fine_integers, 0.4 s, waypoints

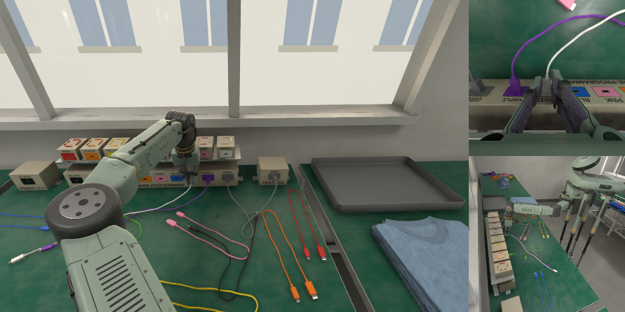R 813 331 62, 15 4 -99, -28 96 0, 16. Base. Camera 243 22 567, 82 21 -54, 25 -97 0
81343,33122,6229,-4210,29569,322,1574,0,0,0

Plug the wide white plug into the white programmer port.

81267,33100,6214,-3995,29679,278,2594,5,-45,1
